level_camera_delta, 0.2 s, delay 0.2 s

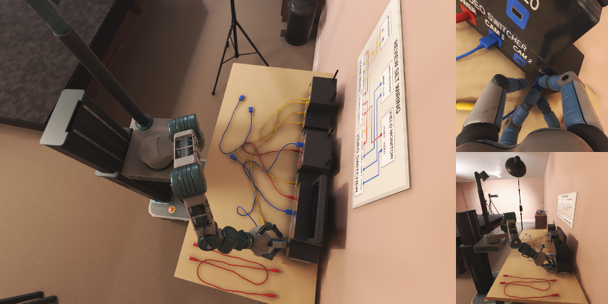R 107 1034 14, 75 66 -1, -16 16 -97, 27, tips 0 -23 158, 31 0 157, 0 23 155, 7 0 143. Base. Camera 1064, -9 92 38, 100 10 0

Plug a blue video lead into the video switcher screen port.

R500500500500500500497t500500500i500500500m500499503r500500501 B500500500
